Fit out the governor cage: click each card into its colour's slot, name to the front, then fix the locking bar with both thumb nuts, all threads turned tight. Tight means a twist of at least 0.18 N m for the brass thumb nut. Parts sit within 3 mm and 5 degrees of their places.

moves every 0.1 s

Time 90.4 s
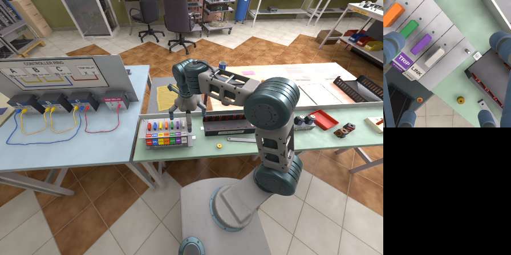C554 R496635363501599510599498515141t500420658i581500658m500580658r420500658e547560308

R556500497498491500500t500511500i489500500m500489500r512500500e533493479
R560500497498490500500t500511500i489500500m500489500r511500500e532494478
R561500497498490499500t500511500i489500500m500489500r511500500e529494479
R561500498498490499500t500511500i489500500m500489500r512500500
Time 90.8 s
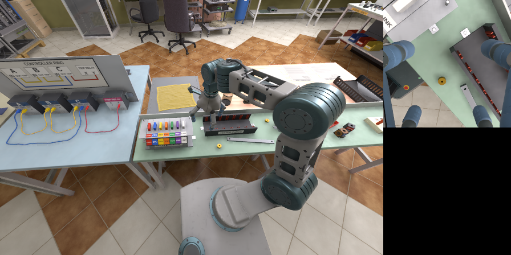C554 R520635362500600508596498529114t500434658i568500658m500567658r433500658e561557299

R561500498498490499500t500511500i489500500m500489500r512500500
R561499497498490499500t500511500i489500500m500489500r512500500
R561500497498490499500t500512500i488500500m500489500r512500500
R561500497498490499500t500512500i488500500m500488500r512500500
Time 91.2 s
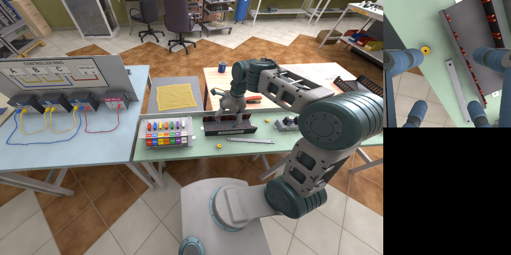C554 R547635361499600506590498544087t500448658i555500658m500554658r447500658e571555291

R561500497498490499500t500513500i488500500m500488500r512500500
R561500497498490499500t500511500i488500500m500487500r513500500
R560500497498491499500t500506500i489500500m500494500r506500500
R557501498498491499500t500503500i494500500m500494500r505500500
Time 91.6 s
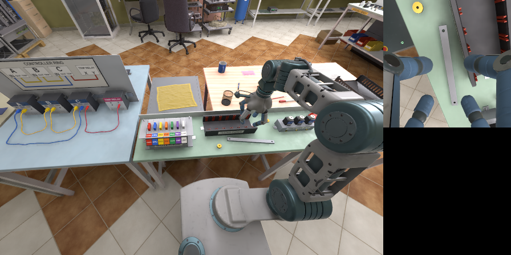C554 R573635360499600503583499556060t500462658i541500658m500541658r461500658e578555288

R550505498498491499500t500503499i497500499m500496499r503500499
R542511498499493499500t500501500i498500500r502500500e511508505
R532521499499495499500
R523530499499496499500m500499500
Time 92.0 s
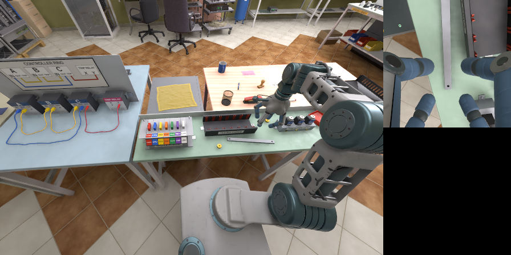C554 R592639360499600500576500565055t500463658i538500658m500538657r463500658e582558290

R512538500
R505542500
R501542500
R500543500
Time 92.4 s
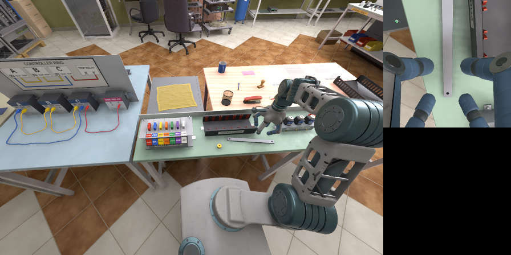C554 R595657360500600499575500567055t500463658i537500658m500537657r463500658e584561296

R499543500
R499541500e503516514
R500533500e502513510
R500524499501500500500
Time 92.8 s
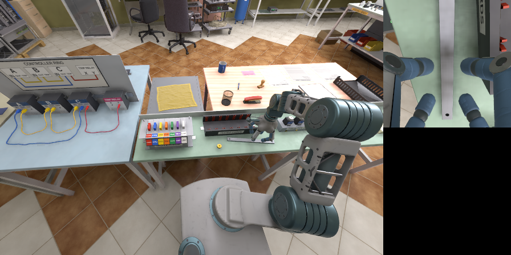C554 R595674360500600499575500567055t500463658i537500658m500537657r463500658e585567302

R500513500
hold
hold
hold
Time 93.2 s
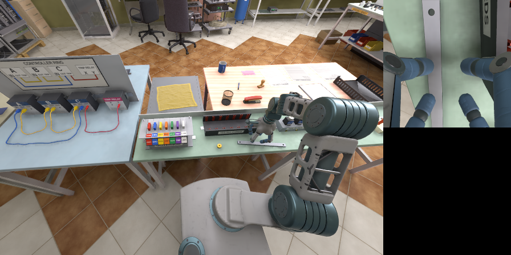C554 R595677360500600500575500567055t500463658i537500658m500537657r463500658e586567304

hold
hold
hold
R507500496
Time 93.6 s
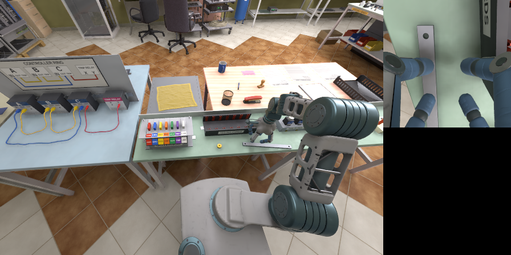C554 R595677360500600500575500567055t500463658i537500658m500537657r463500658e586567303

R515500492
R523500488
R527500487
R523502488
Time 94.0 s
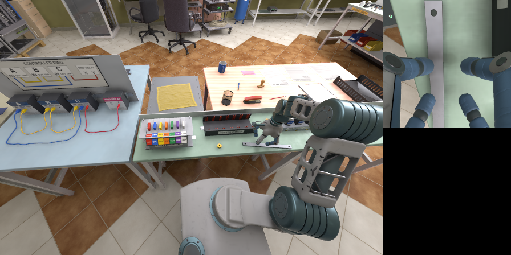C554 R604677356500600500575500567055t500463658i537500658m500537657r463500658e589567301

R518505491
R510510494
R505514498t500506500i494500500m500495500r506500500
R501516499
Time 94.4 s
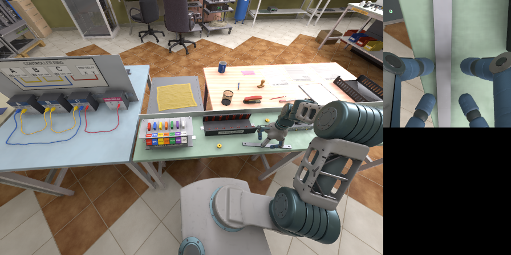C554 R609681353500600500575500567053t500464658i536500658m500536657r464500658e592569301

R500514500t500506500i494500500m500495500r506500500
R500508500t500506500i494500500m500495500r506500500
R500503501t500501500i494500500m500495500r501500500
Ri494500500m500495500r499500500
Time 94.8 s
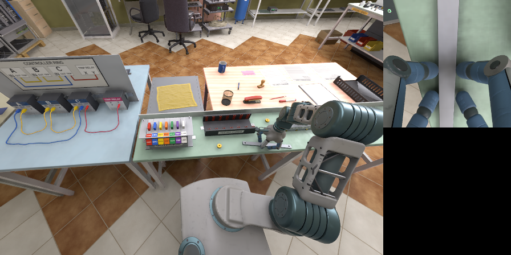C554 R609685353500600500575500567039t500471658i529500658m500530657r470500658e593570303

Ri494500500m500495500
Ri499500500m500495500
Rm500495500
Rm500495500
Rt500505498i492500497m500495498r507500498
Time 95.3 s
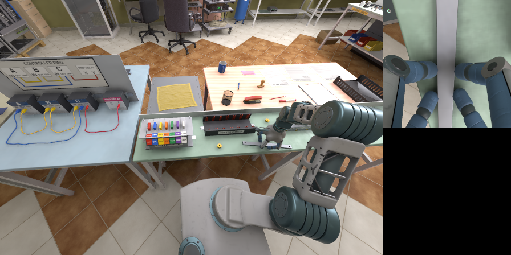C554 R609684353500600500575500567035t500470658i527500658m500524658r469500658e593570303

Rt500513495i481500491m500485492r518500493
Rt500519491i471500485m500475485r528500486
R500498500t500520491i471500484m500472484r530500485
R500489500r528500485
